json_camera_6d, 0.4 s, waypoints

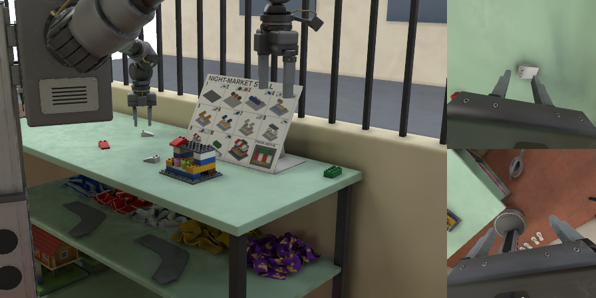R 110 -130 1173, 0 96 27, 34 26 -90, 110. L -322 -103 2204, 0 96 27, 98 -6 21, 44. Base. Camera 560, 0 -96 -27
{"right": {"position": [0.110, -0.130, 1.173], "rotation": [0.939, -0.094, 0.331, 0.344, 0.257, -0.903], "gripper": 0.110}, "left": {"position": [-0.322, -0.103, 2.204], "rotation": [-0.221, -0.266, 0.938, 0.975, -0.057, 0.213], "gripper": 0.044}, "base": [0.000, 0.000, 0.000]}

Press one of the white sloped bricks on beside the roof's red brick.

{"right": {"position": [0.109, -0.130, 1.173], "rotation": [0.939, -0.095, 0.331, 0.344, 0.257, -0.903], "gripper": 0.110}, "left": {"position": [-0.322, -0.092, 2.206], "rotation": [-0.220, -0.268, 0.938, 0.976, -0.057, 0.212], "gripper": 0.022}, "base": [0.000, 0.000, 0.000]}
